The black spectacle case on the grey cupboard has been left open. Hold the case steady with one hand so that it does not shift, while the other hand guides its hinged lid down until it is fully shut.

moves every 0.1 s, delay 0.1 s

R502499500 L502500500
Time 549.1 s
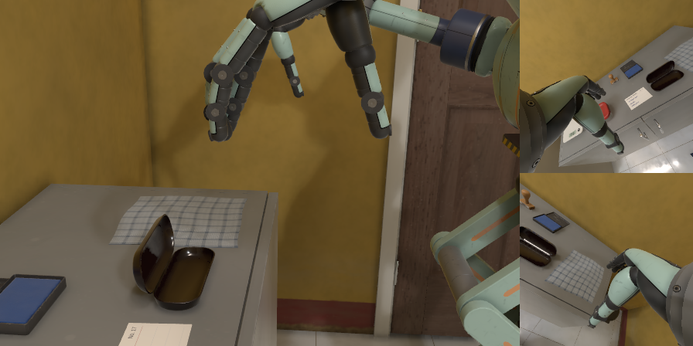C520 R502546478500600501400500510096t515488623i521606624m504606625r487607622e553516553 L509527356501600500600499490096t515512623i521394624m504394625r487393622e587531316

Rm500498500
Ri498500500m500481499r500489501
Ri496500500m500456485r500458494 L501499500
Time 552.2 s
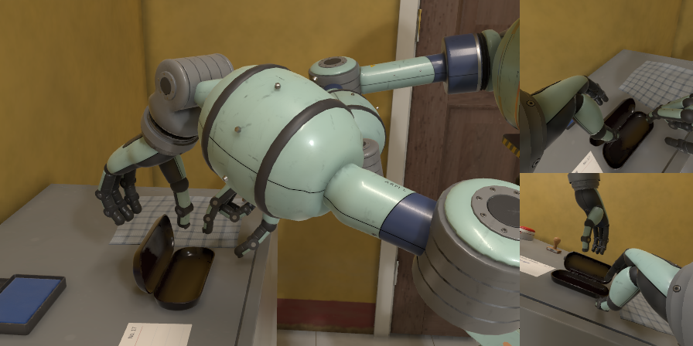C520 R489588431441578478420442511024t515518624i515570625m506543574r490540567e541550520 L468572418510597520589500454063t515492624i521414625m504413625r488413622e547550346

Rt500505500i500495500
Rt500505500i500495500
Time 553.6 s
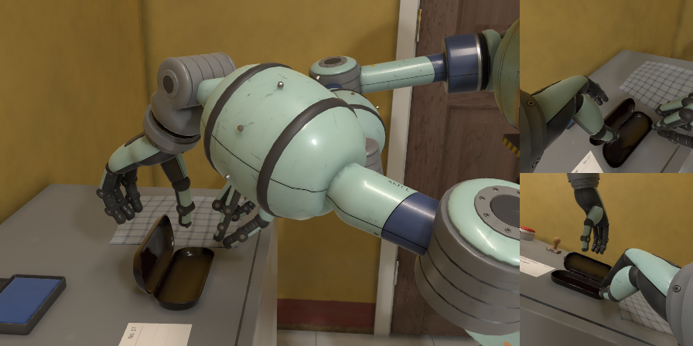C520 R489588431441578478419442511000t515537625i517551625m506543574r490540567e541550520 L468572418510597520589500454063t515492624i521414625m504413625r488413622e547550346

R498510498499499500500t500506500 L497518503
R497511498t500504499i500496499r500500499 L499522502
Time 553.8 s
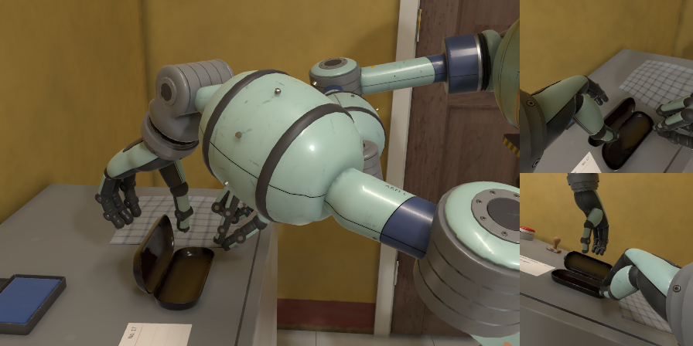C520 R488591430441578477419442511000t515539625i517551626m506543574r490540567e541552520 L468576419510597520589500454063t515492624i521414625m504413625r488413622e547552347

R498509499t500505498i500495498m500500498r500500497e501506498 L501522500
R499506499m500500497e500502496 L503518499
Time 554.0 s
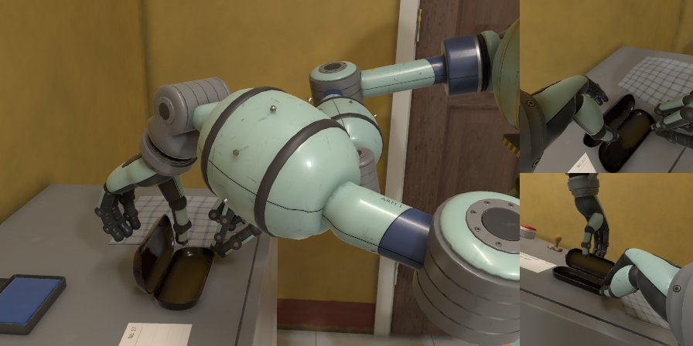C520 R487593430441578477419442511000t515539625i517551625m506543574r490540565e541553520 L467581419510597520589500454063t515492624i521414625m504413625r488413622e548554346

R499503499m500500497r500500497e500501498 L504512499
R500502500m500500497r500501498e501505500 L505507500
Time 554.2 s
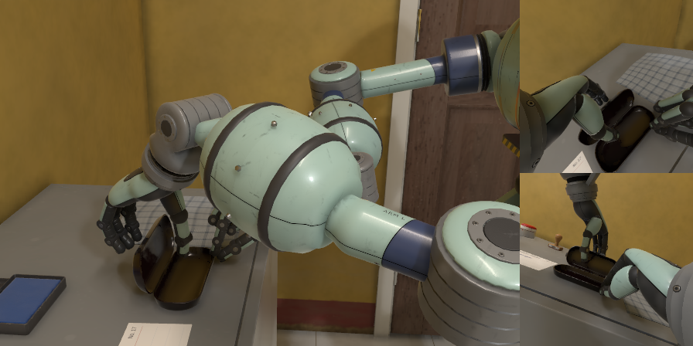C520 R487594430441577477419442511000t515540624i517551625m506543571r490540564e541552519 L468584419510597520589500454063t515492624i521414625m504413625r488413622e548556346

Ri501493498m500500497r500501498e501505500 L504503500
Rr500501498 L503500500
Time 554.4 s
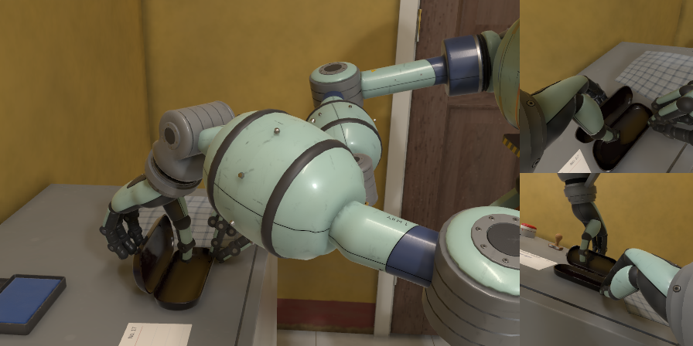C520 R487594430441577477419442511000t515540624i517551625m506543570r490541562e541553519 L468585419510597520589500454063t515492624i521414625m504413625r488413622e549556346

Ri501494498
hold
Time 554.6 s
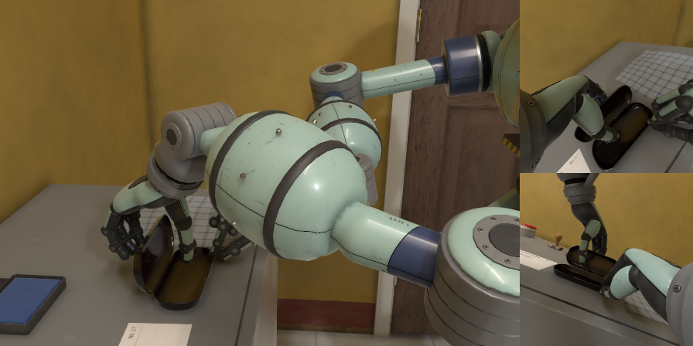C520 R487594430441577477419442511000t515539625i517550625m506543568r490541561e541553519 L469585419510597520589500454063t515492624i521414625m504413625r488413622e549556345

Rt501504498i501498499
Rt500503499i500501500m500500501r500500501
